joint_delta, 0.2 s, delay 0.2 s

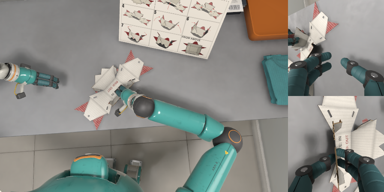R joints 60 50 -55 123 52 -70 28, 436 -45 869, 34 41 -85, 52 67 53, 0, tips 0 -7 145, 12 7 146, -12 7 146. L joints 81 86 -77 108 121 -56 -61, 440 230 934, 2 -52 -85, 0 85 -52, 18, tips 0 18 146, 12 -17 146, -12 -16 146. Torso joints 466. Base. Camera 242 -149 1772, 21 2 -98, 8 -100 0

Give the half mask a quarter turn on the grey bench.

R500364475529303274825500t500510495i500492496m500492497 L500500500500500500500499t500500500i500500500m500500500 B500500500
